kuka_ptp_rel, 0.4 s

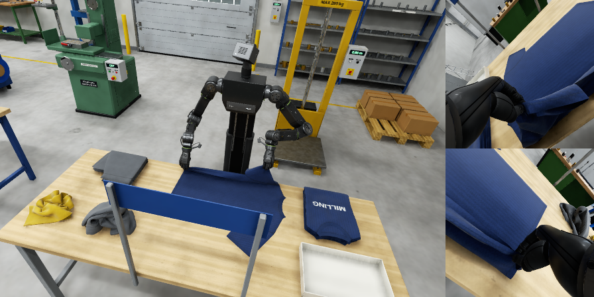R joints -4 25 -5 108 20 -76 12, 424 -273 60, -21 0 -98, 98 1 -21, 1, tips 13 36 103, 14 50 105, 2 48 104, -11 43 102, -23 45 92. L joints 3 50 -27 132 22 -81 48, 398 221 162, -9 0 -100, -100 -1 9, 0, tips 10 -41 101, 17 -46 105, 3 -48 105, -10 -42 103, -23 -44 92. Torso joints 871. Base. Camera 1644 151 1155, -80 -13 -58, -21 98 7

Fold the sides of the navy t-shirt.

R: PTP_REL {A1 2.80, A2 1.19, A3 -2.22, A4 -2.45, A5 1.15, A6 -2.14, A7 1.14}
R: GRIP(0.0)
L: PTP_REL {A1 7.39, A2 -0.88, A3 -3.78, A4 -5.50, A5 4.28, A6 -0.80, A7 -0.94}
